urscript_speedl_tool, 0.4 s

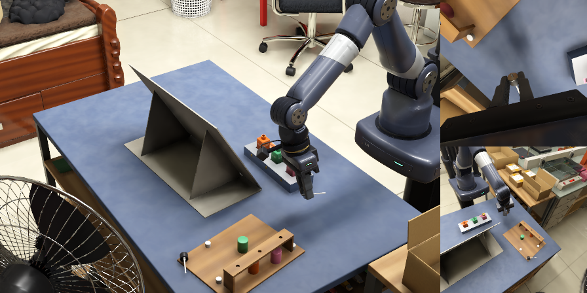R 208 1057 1314, 24 96 -13, -35 21 91, 19. Base. Camera 1150, 0 57 82, 100 1 0

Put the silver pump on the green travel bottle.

speedl(in_tool([-0.024, 0.047, -0.101, 0.32, 0.39, -0.49]), a=5)
rq_move(255)
set_base([0.000, 0.000, 0.000])
